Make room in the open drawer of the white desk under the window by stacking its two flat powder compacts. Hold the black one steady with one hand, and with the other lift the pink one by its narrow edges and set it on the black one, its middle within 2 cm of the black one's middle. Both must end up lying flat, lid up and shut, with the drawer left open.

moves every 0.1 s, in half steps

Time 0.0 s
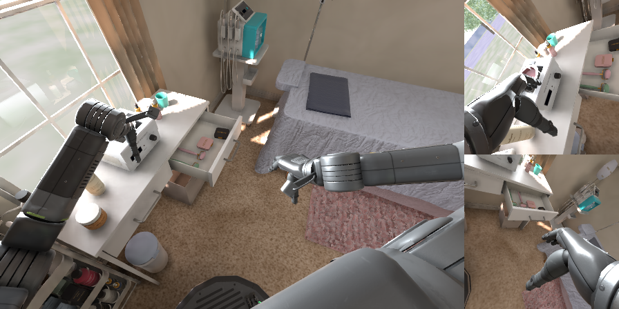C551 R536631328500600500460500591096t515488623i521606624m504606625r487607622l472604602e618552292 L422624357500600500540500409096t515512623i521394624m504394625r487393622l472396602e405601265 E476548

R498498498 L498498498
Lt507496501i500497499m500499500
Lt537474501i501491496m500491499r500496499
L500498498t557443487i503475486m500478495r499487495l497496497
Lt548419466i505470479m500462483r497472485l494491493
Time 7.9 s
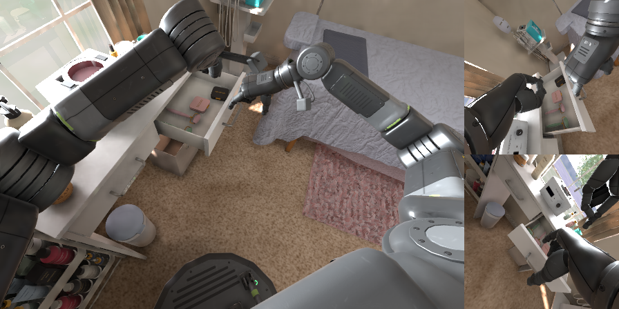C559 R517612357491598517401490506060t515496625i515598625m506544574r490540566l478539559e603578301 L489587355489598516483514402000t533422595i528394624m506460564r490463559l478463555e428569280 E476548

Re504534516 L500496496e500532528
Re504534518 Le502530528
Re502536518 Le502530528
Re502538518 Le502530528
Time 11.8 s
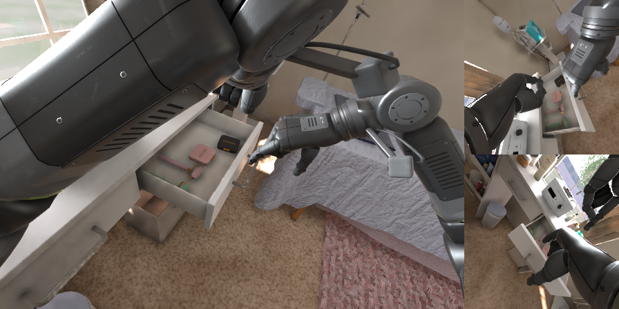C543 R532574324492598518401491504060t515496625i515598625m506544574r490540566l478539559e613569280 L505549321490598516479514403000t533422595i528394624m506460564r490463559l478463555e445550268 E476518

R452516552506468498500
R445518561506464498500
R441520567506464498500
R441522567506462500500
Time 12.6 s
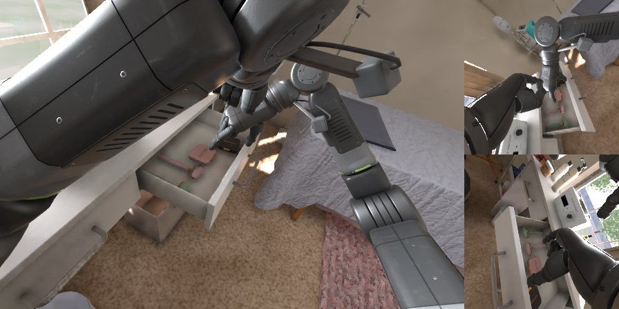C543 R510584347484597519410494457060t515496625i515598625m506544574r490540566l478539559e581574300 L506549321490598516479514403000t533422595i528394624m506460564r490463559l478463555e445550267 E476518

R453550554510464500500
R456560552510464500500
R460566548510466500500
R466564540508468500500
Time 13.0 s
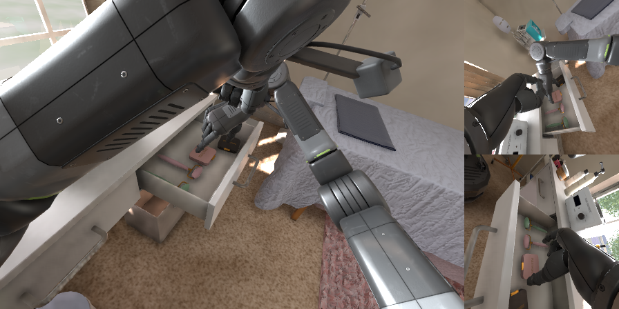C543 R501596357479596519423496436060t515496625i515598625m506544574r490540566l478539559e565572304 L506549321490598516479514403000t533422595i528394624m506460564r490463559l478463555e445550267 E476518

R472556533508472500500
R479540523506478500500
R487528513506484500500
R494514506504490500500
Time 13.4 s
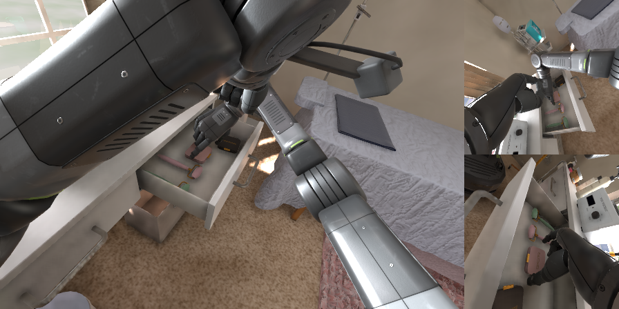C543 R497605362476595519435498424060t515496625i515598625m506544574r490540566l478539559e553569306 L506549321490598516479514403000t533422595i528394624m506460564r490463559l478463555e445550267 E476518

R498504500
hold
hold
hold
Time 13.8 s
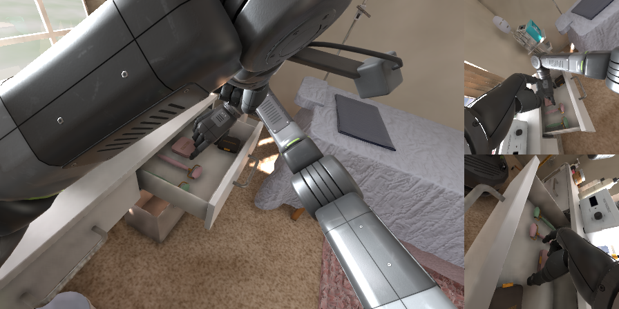C543 R496606363475595519436499423060t515496625i515598625m506544574r490540566l478539559e552568306 L506549321490598516479514403000t533422595i528394624m506460564r490463559l478463555e445550267 E476518

R502494506506504502500t500498499i500502500
R503492514512508503500
R503488520520512505500
R503488522524514505500
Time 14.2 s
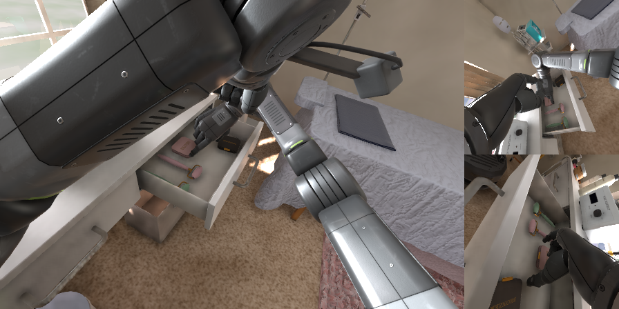C543 R496605366474593527433503426063t515494624i515600625m506544574r490540566l478539559e555570306 L506549321490598516479514403000t533422595i528394624m506460564r490463559l478463555e445550267 E476518

R503490522524516505500
R501492522522514505500
R501494520522514503500
R501494518520512503500e526514497
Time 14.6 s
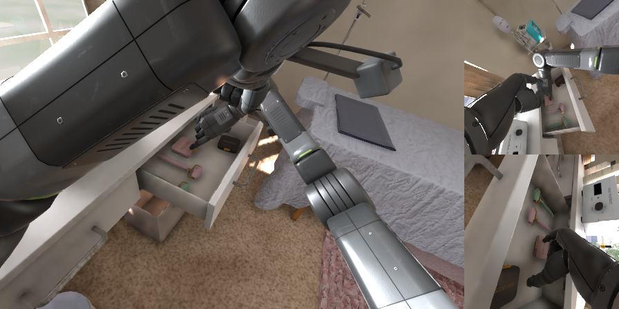C543 R497604372475587543426511434063t515494624i515600625m506544574r490540566l478539559e561574304 L506549321490598516479514403000t533422595i528394624m506460564r490463559l478463555e445550267 E476518

R501496516518510503500
R503498514512506503500
R500496508508504502500
hold
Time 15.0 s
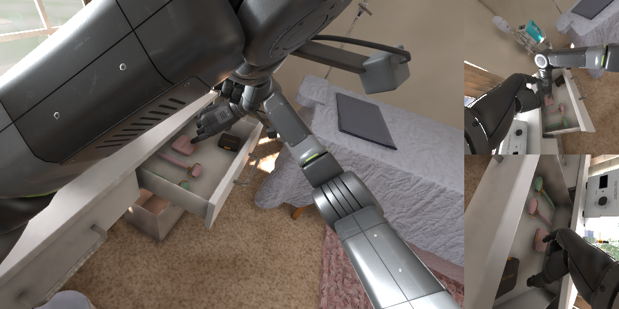C544 R497602375476582552422516439063t515494624i515600625m506544574r490540566l478539559e565574303 L506548320490598516479514403000t533422595i528394624m506460564r490463559l478463555e445549267 E476518

hold
hold
R500504496
R498510496500498500500
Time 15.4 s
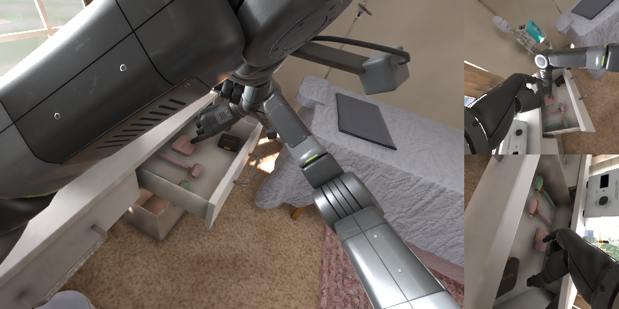C544 R497603375476581553422516440063t515494624i515600625m506544574r490540566l478539559e565575303 L506548320490598516479514403000t533422595i528394624m506460564r490463559l478463555e445549267 E476518

R498516496
R498516496
hold
hold
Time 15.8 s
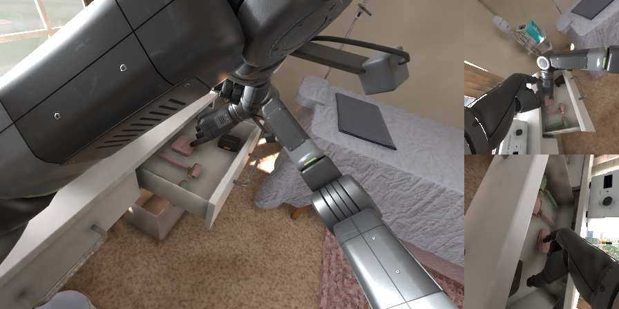C544 R497605374475581552422516439063t515494624i514600625m506544574r490540566l478539559e565576303 L506548320490598516479514403000t533422595i528394624m506460564r490463559l478463555e445550267 E476518

hold
R516504491i501500501
R531506486
R547506482i502499501
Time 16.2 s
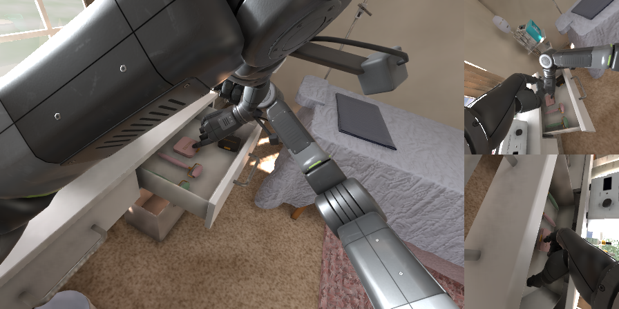C544 R501606373475581552422515439064t515494624i513602625m506544574r490540566l478539559e568577302 L506548320490598516479514403000t533422595i528394624m506460564r490463559l478463555e445550267 E476518

R549504482i503497501
R545504484
R535502486t500501500i503497501
R519492489i503497501
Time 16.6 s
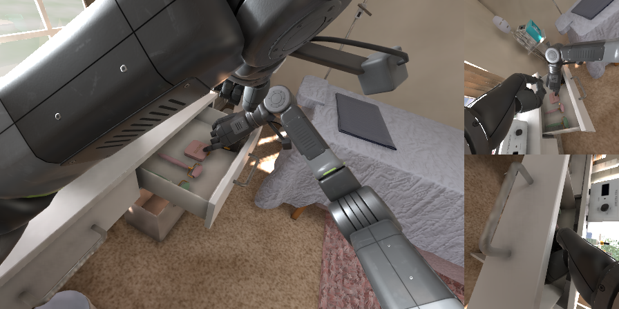C544 R508606371474581552422515439063t515494624i513601625m506544574r490540566l478539559e575579300 L506548320490598516479514403000t533422595i528394624m506460564r490463559l478463555e445550267 E476518

R506482492498498496500i503496501
R488480491492496496500
R473484487486492499500i500499500
R467492482482488499500i499501500
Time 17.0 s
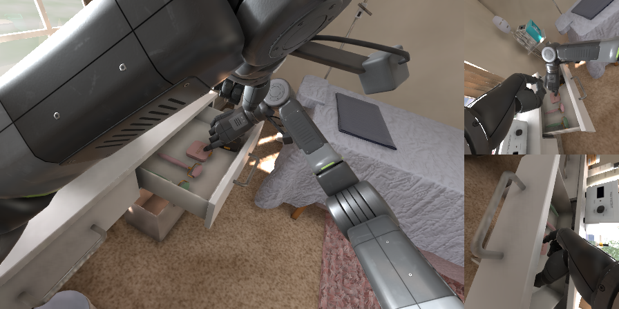C544 R506603369474585546425512435061t515495624i516597626m506544574r490540566l478539559e573577301 L506548320490598516479514403000t533422595i528394624m506460564r490463559l478463555e445550267 E476518

R465494482480488499500
R463496480478488499500
R463498480478488499500
R467502482480488499500
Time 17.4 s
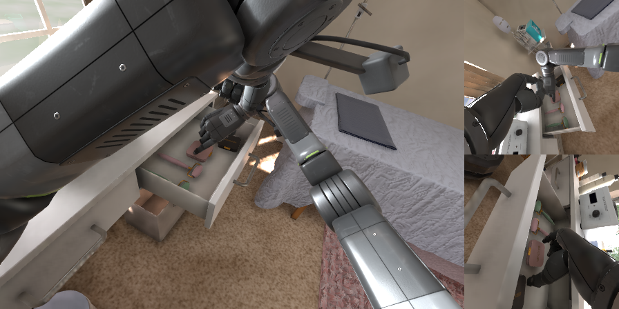C544 R499604365471591531431502428061t515495624i515598626m506544574r490540566l478539559e564574304 L506548320490598516479514403000t533422595i528394624m506460564r490463559l478463555e445549267 E476518

R475504485486492499500
R486502491492496498500
hold
hold
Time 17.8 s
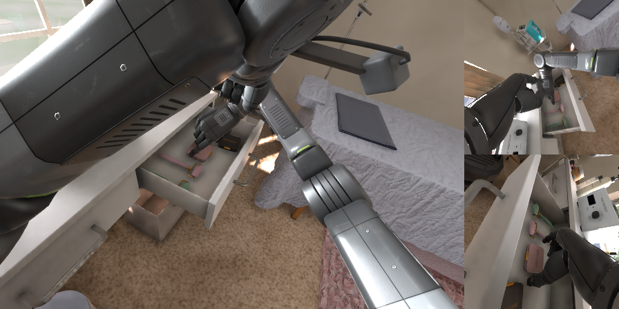C544 R497605363471592525433499426061t515495624i515598626m506544574r490540566l478539559e558572305 L506548320490598516479514403000t533422595i528394624m506460564r490463559l478463555e446549267 E476518

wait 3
R490508500500498500500
R482520503500494502500
R478526505500494502500
R482524505502494500500
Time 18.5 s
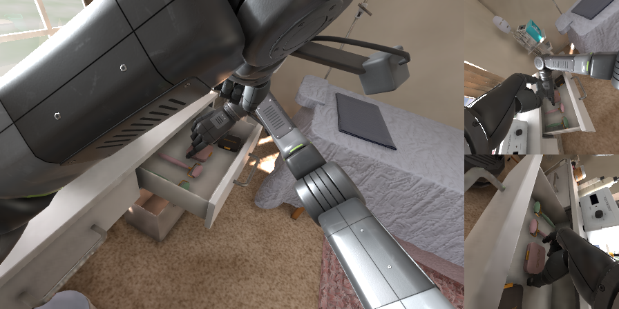C544 R494608364470592524435498424061t515495624i515598626m506544574r490540566l478539559e554571305 L506548320490598516479514403000t533422595i528394624m506460564r490463559l478463555e446549267 E476518

R488518503502496500500
R494514500
hold
hold
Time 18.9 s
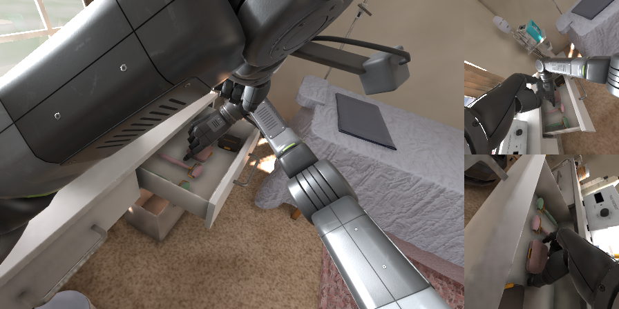C544 R492611365469592524436499423061t515495624i515598626m506544574r490540566l478539559e550570305 L506548320490598516479514403000t533422595i528394624m506460564r490463559l478463555e446550267 E476518

R500502496t500500501
hold
hold
Rt501506500i500495500
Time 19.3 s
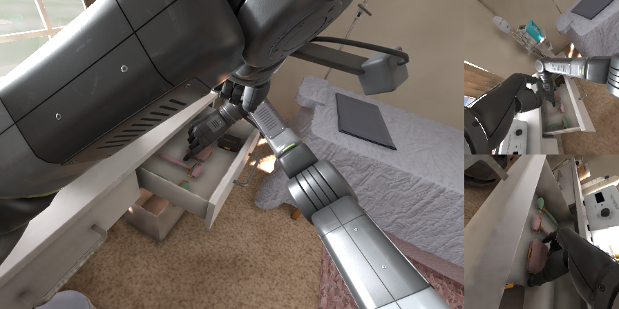C544 R492611365470592524436499423062t514494625i515598626m506544574r490540566l478539559e551571305 L506548320490598516479514403000t533422595i528394624m506460564r490463559l478463555e446550267 E476518

Rt501510500i500490500
Rt501511500i500489500
Rt502512500i501490500
Rt502503500i501498500
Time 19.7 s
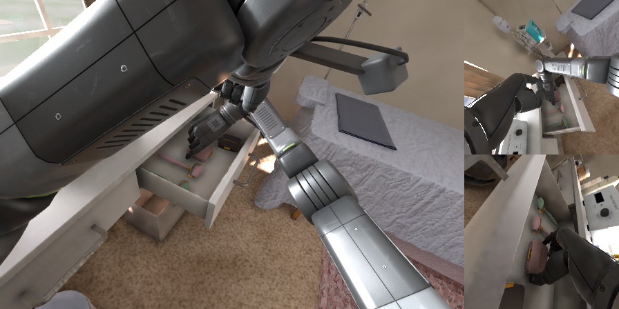C544 R492611365469592524436499423051t513501624i514590625m506544574r490540566l478539559e551570305 L506548320490598516479514403000t533422595i528394624m506460564r490463559l478463555e445550267 E476518

Rt502507501i501494501m500500498r500500498l501501499
Rt502511501i501489501m500500497r500500497l501501497
Rt502512501i501489500m500500497r500500497
Ri501489500m500500497r500500497l501500497
Rt503511500m500500497r500500497
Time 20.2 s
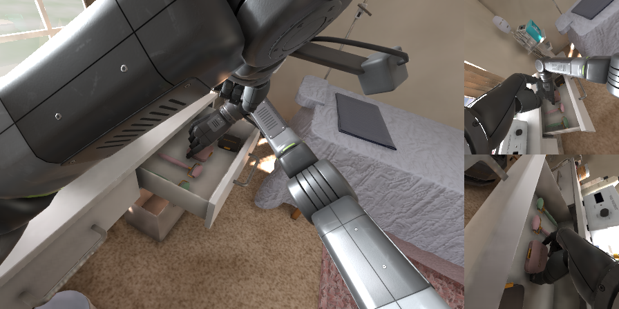C544 R492611365469592524436499423047t513503624i514587626m506544571r490540563l479540556e550570305 L506548320490598516479514403000t533422595i528394624m506460564r490463559l478463555e445550267 E476518

R502496494t503512500m500500497r500500497l500500498
R506482492
R511468489i501489500m500500497r500500497l500500498
R515458489
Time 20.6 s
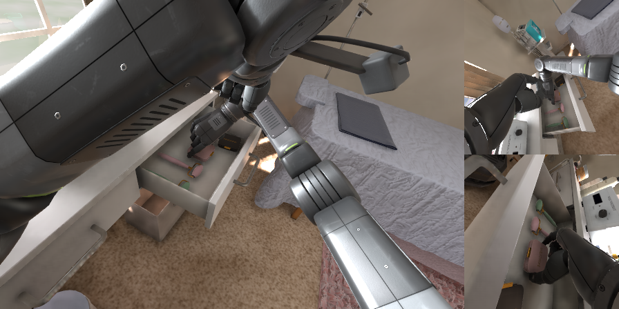C544 R494608364469592524436499423046t515504624i515588626m506544567r490540559l479540554e553570305 L506548320490598516479514403000t533422595i528394624m506460564r490463559l478463555e446549267 E476518

R515466489t499511500m500500497r500501498l500501498
R508482492
Rm500501498r499501499l500501499
hold
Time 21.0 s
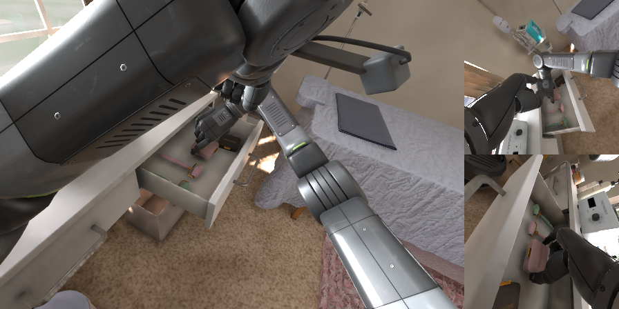C544 R495605364469592524436499423047t514504624i515588626m506544564r490541557l478541552e555570305 L506548320490598516479514403000t533422595i528394624m506460564r490463559l478463555e446549267 E476518

Rm500501499r500501499l500501499
hold
hold
R500496496r499501499
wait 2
R506492502500508500500
R512486507500518500500
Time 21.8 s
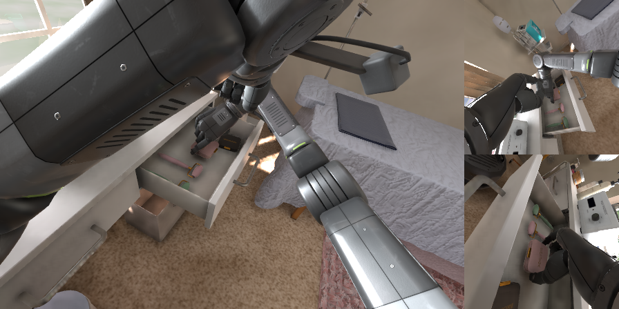C544 R496604364470592524435499424047t514504624i515588626m506545563r490542556l478542551e556570305 L506548320490598516479514403000t533422595i528394624m506460564r490463559l478463555e446549267 E476518

R519480515500528500500e528498499
R521478519500534500500
R523476523500536500500
R523476523500536500500 L500500500500502500500
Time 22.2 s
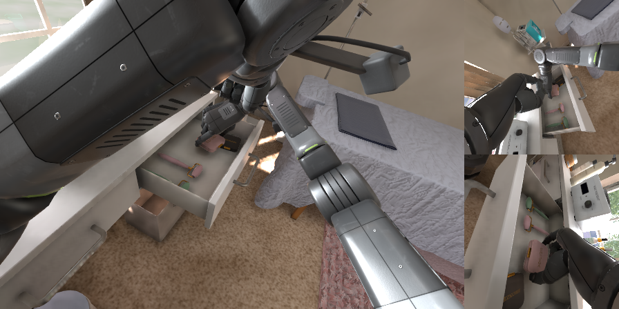C544 R500601368475592530421499439047t514504624i515588626m506545563r490542556l478542551e562571305 L506548320490598516479514403000t533422595i528394624m506460564r490463559l478463555e445549267 E476518

R523476523502536500500t499511500i502488500r500501500 L503514516500504500500e490494498
R521476523502536500500 L510532534500506502500e482484499
R523474523502536500500 L515552553502506502500e476480497
R523476523500536500500 L517568565502510502500e484482499
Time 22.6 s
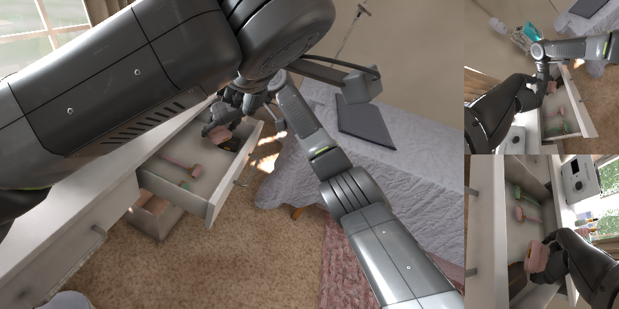C544 R504597374484592535408499460047t513505624i516588626m506545563r490543556l478542551e567571304 L508554326489598517475514404000t533422595i528394624m506460564r490463559l478463555e443547267 E476518

R523474525500536500500 L518576573504510502500e492482498
R521474523500536500500 L518578571504512502500e504484498
R523474523502536500500 L515584569504512502500e512490499
R523474523502536500500 L513586567504514502500e520494499
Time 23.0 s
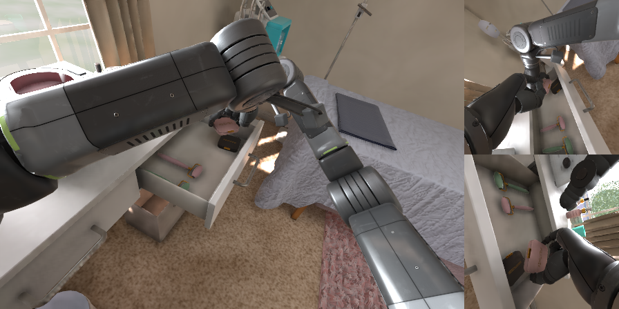C544 R509592379493592538401499484047t513505624i516588626m506545563r490543556l478542551e571570304 L510570341488598519468514406000t533422595i528394624m506460564r490463559l478463555e443543266 E476518

R523478525500536500500 L511592564506514502500e526514503
R521476525500536500500 L507592560506514502500e530536503
R521478521500534500500 L502596548504514502500e530556503
R519478521502532500500t501511500i499488499 L500594540504514502500e528560501
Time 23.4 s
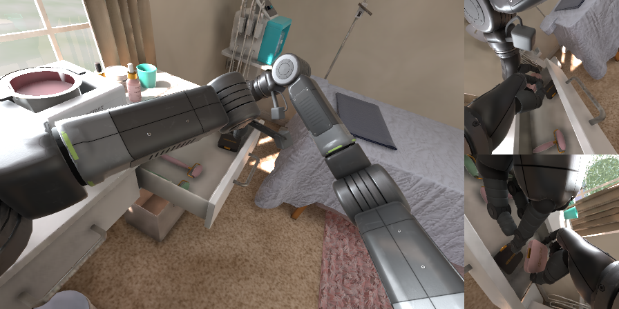C544 R514589384502592539400499508047t513505624i516588626m506545563r490543556l478542551e573568303 L511588353488597522459515410000t533422595i528394624m506460564r490463559l478463555e448548267 E476518

R517478517502526500500 L497584528504514502500e520556499
R511482511502520500500 L495574518504512502500e514548497
R506490506500512500500 L493560510504510502500
L492546504
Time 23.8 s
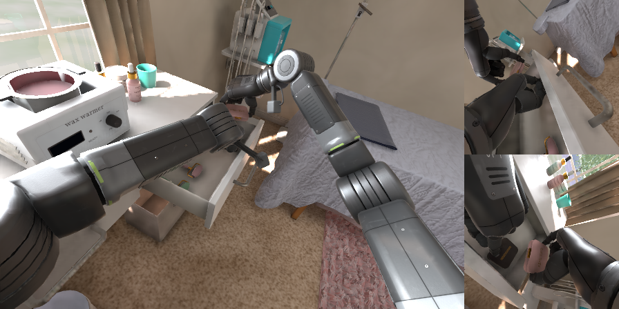C544 R517586388507592538403498523047t514504624i515587625m506545563r490543556l478542551e574566303 L510603358489596525452516414000t533422595i528394624m506460564r490463559l478463555e451556267 E476518

L494526500502504500500
hold
hold
hold
hold
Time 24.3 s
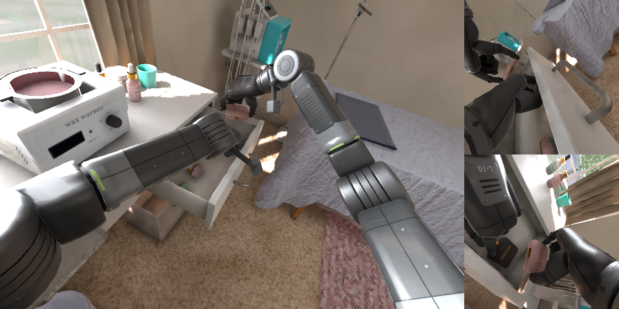C544 R517586388508592538403499523047t514504624i515587625m506545563r490543556l478542551e573566304 L510607359489596526451517415000t533422595i528394624m506460564r490463559l478463555e450559267 E476518

R500496498
L500496496
hold
hold
R489510485 L498500496502500500500
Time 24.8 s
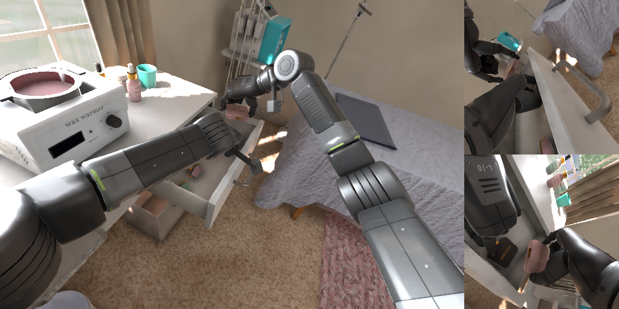C544 R517586388508592538403499523047t514504624i515587625m506545563r490543556l478542551e573566304 L510607359489596525451517415000t533422595i528394624m506460564r490463559l478463555e450559267 E476518

R481526473502500498500 L498504496
R478546469 L498512496
R483554475 L498512498
R491558486500502500500
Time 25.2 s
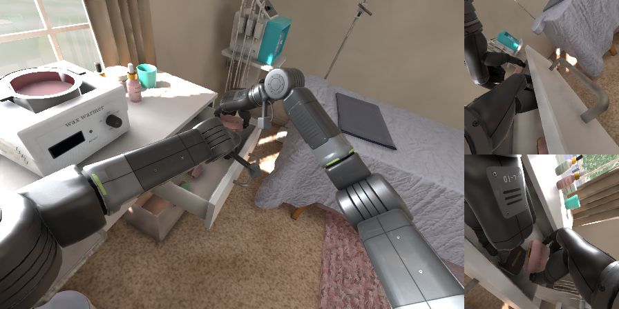C544 R513595383509592539403499523047t514504624i515587625m506545563r490543556l478542551e576572302 L510609359489596526451517415000t533422595i528394624m506460564r490463559l478463555e450560267 E476518

R498554498
R502544504498502500500 L500498496
R500534504 Li501496497
R500518502 Li501495497
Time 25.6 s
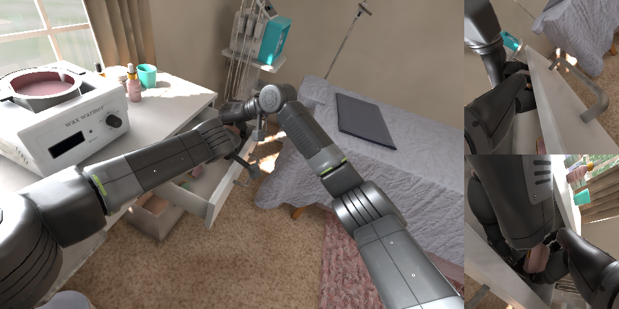C544 R514604384509592538403500524047t514504624i515587625m506545563r490543556l478542551e576576300 L510609359489596526451518415000t533422595i528394624m506460564r490463559l478463555e450560266 E476518

Li501495496
Li501495495
Li501497497
Li500499500
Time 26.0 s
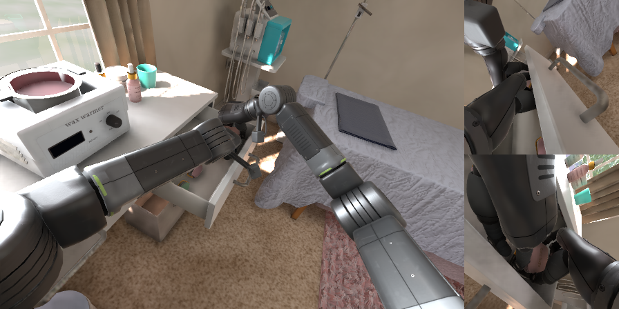C544 R514605384509592538403500524047t514504624i515587625m506545563r490543556l478542551e576577300 L510610359489596526451518415000t533422595i529389620m506460564r490463559l478463555e450560266 E476518

L498498496i500501501
L498500496
hold
hold
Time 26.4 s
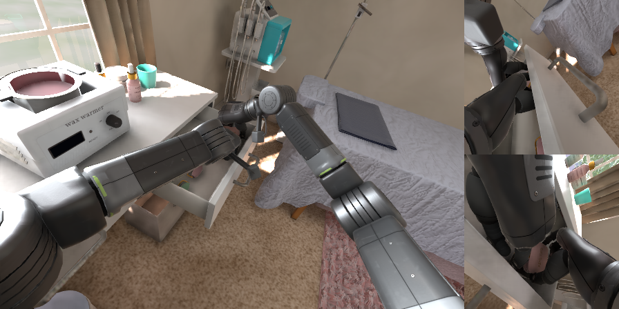C544 R514605384509592538403500524047t514504624i515587625m506545563r490543556l478542551e576577300 L510610359489596526451518415000t533422595i529390621m506460564r490463559l478463555e450561266 E476518

hold
L500500498
Rt499512500i502489500
L500500496
hold
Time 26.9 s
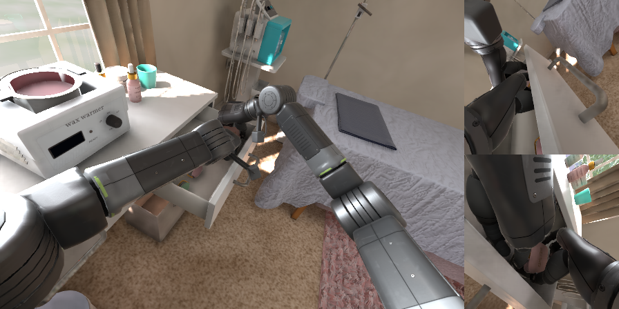C544 R514605384509592538403500524047t513504624i516587625m506545563r490543556l478542551e576577300 L510610359489596526451518415000t533422595i529390621m506460564r490463559l478463555e450561266 E476518

Li500501501
Li500501501
hold
R500498496
R500502496t502511500i500489500
R502506494
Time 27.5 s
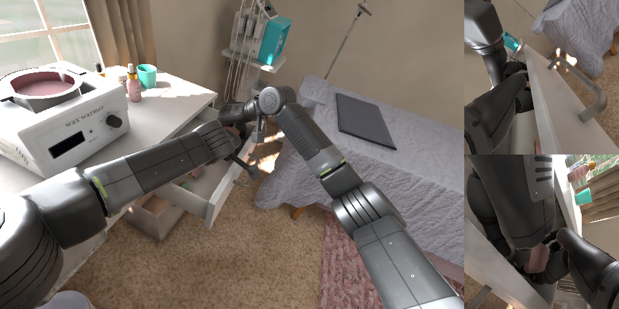C544 R514605384509592538403500524047t513504624i516587625m506545563r490543556l478542551e576577300 L510610359489596526451518415000t533422595i529390621m506460564r490463559l478463555e450561267 E476518

R502508494
R502506494502500502500
R500504496
R498502498t500506500i500494500
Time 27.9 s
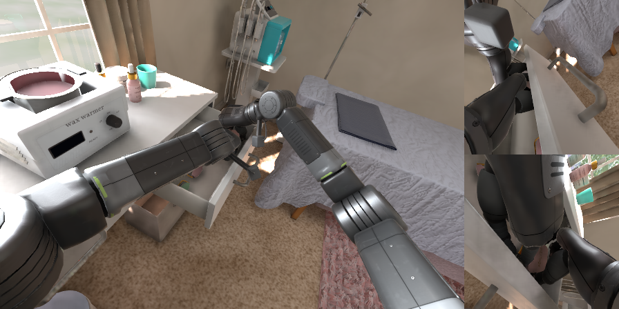C544 R514607383508592539403499524047t514504624i516588625m506545563r490543556l478542551e577578299 L510610359489596526451518415000t533422595i529390621m506460564r490463559l478463555e450561267 E476518

R498500498t499500500i501500500
Rt500499500i500501500
Rt500499500i500502500
Rt501498500i500502500
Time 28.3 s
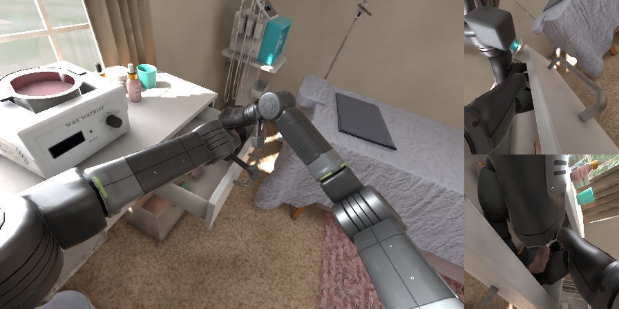C544 R514607383508592539403498524050t513503624i516590625m506545563r490543556l478542551e577578299 L510610359489596526451518415000t533422595i529390621m506460564r490463559l478463555e450561267 E476518

Rt501497500i500503500 Li501501500
Rt501491500i499508500m500499504r500498503l501498502
Rt502487499i500511500m500500506r500497504l501497503
Rt502488498i499508499m500500506r500499506l500498505
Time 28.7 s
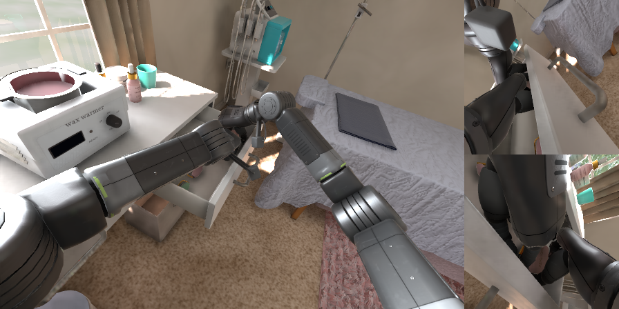C544 R514608383508592538403499524066t515491624i515601625m506544568r490540559l479539554e577578299 L510610359489596526451518415000t533422595i529390621m506460564r490463559l478463555e450561267 E476518

Rt501497500i500503500m500500506r500500504
Rt500502501m500499505r500500502l500500502
Rr500500502l501500502
Rr500500502
Rm500500501r500500502l501500502
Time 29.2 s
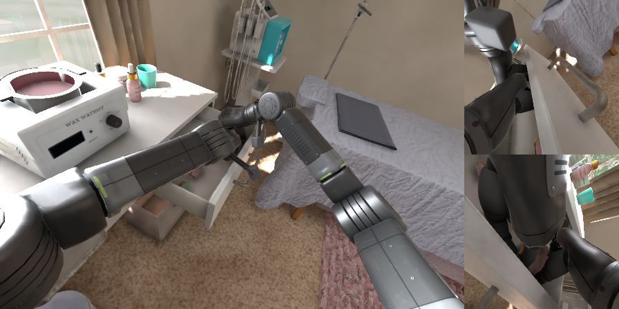C544 R514608383508592539403498524066t515491624i515602625m506544574r490541564l479539558e577579299 L510610359489596526451518415000t533422595i529390621m506460564r490463559l478463555e450561266 E476518

Rr500500502l500500502
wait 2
R500490498 Li500502501
R500482498
R500472498
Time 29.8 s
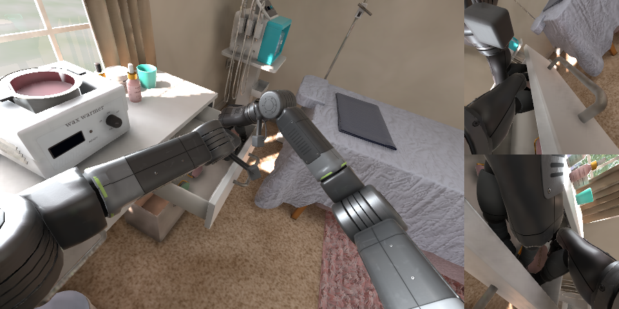C544 R514606383508592539403499524066t515492624i515602625m506544574r490541566l478539559e577578299 L510610359489596526451518415000t533422595i529390621m506460564r490463559l478463555e450561266 E476518

R500466498
R500454502 L498496496
R502440506 L500490496
R510426509 L500486494
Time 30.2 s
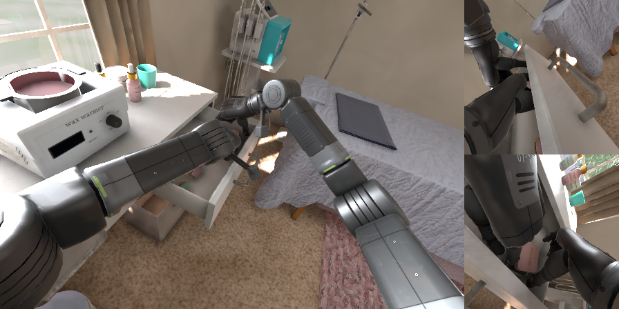C544 R514599384508592539403499524066t515492624i515602625m506544574r490541566l478539559e576574301 L510610358489596526451518415000t533422595i529391622m506460564r490463559l478463555e450561266 E476518

R522416509 L500480492i500501500
R540416502e508454508 L495468488i500499500
R554424497e520458501 L493452484i500498499
R564442491e530470497 L495432478
